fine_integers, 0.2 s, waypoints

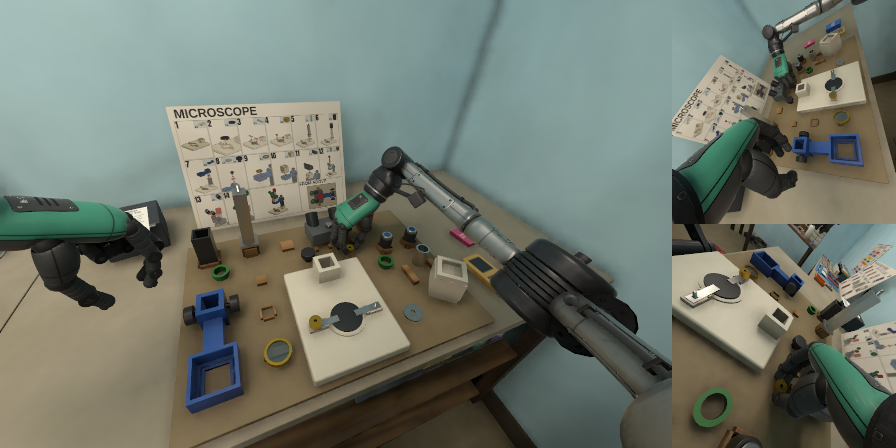R 613 -187 27, 1 -1 -100, -14 99 -1, 14, tips 15 31 124, 24 60 126, 6 61 125, -10 40 63, -21 39 57. L 431 162 185, 0 0 -100, -66 75 0, 28, tips 15 -25 124, 24 -68 125, 7 -68 125, -10 -40 66, -22 -39 59. Base. Head -14 26. Camera 182 -23 442, 76 -22 -61, -24 -97 5
61267,-18730,2680,-2217,31285,-143,1405,1497,3116,12432,2427,5968,12568,638,6073,12541,-997,4025,6338,-2118,3911,5712,43128,16151,18534,-11074,29398,81,2768,1518,-2543,12423,2416,-6802,12505,658,-6821,12492,-1003,-3990,6587,-2170,-3948,5929,0,0,0,-2498,4521

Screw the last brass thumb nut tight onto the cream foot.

60885,-18710,4318,-2219,31281,-135,26,1628,4486,11970,2296,5283,12289,547,5441,12272,-997,4025,6038,-2013,3909,5523,43106,16134,18574,-11074,29396,79,2805,1504,-2554,12422,2413,-6802,12507,661,-6825,12489,-1005,-3993,6550,-2087,-3891,5956,-6,14,3,-2486,4526
